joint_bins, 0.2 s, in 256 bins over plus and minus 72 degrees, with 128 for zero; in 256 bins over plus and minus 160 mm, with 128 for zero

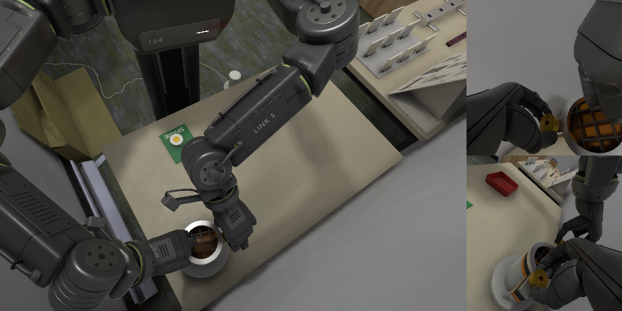R joints 90 41 -96 73 126 -68 -69, 572 -164 171, 0 0 -100, -4 100 0, 19, tips 12 23 104, 20 56 105, 5 54 104, -8 36 47, -18 35 42. L joints 104 0 -114 78 70 -73 101, 587 -53 171, 1 0 -100, -96 -29 -1, 18, tips 12 -24 104, 19 -56 105, 5 -54 105, -9 -35 47, -18 -35 43. Torso joints 717. Base. Camera 640 -125 722, -35 24 -90, 38 92 10

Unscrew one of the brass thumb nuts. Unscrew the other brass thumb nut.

128 128 128 129 128 129 129 52 127 122 130 129 133 129 128 130 129 128 128 128 128 128 128 128 128 128 128 128 129 127 15 125 138 131 129 121 130 128 123 130 128 128 128 128 128 128 128 128 128 128
